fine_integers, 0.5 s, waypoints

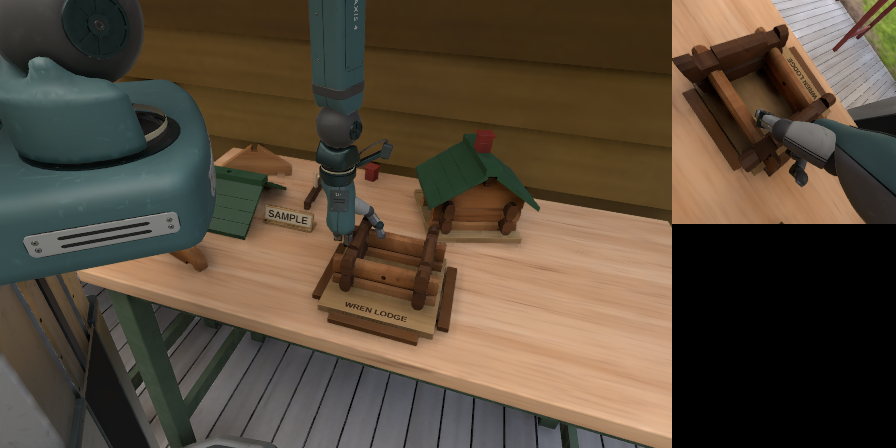R 403 207 884, 27 54 -80, -35 -72 -60, 0, tips 87 66 84, 22 52 78, 6 33 82. Base. Camera 132 -428 1375, 30 76 -57, 93 -35 2
40323,20657,88427,-24390,5706,-1931,0,8704,6595,8426,2241,5218,7760,557,3322,8207,0,0,0

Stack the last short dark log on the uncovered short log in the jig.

40185,20720,90066,-24393,5680,-1927,0,7947,7322,8322,2289,5277,7772,560,3313,8206,1,0,0
